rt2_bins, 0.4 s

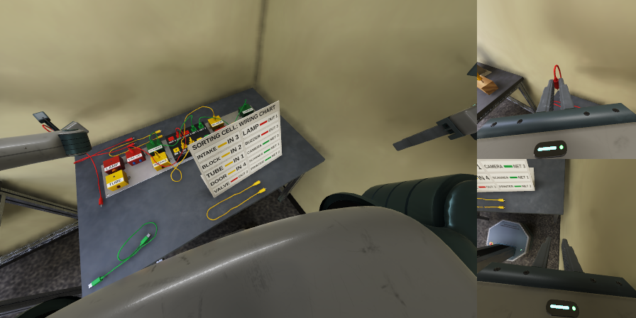R 227 -582 1147, 25 2 -97, 8 -100 0, 28. L 732 521 1044, 67 65 -37, 70 -72 0, 13. Base. Head -19 58. Camera 118 -23 1525, 49 -17 -85, -33 -95 0

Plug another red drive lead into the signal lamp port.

0 128 128 128 128 128 128 200 134 144 189 129 126 116 255 128 128 128 128 128
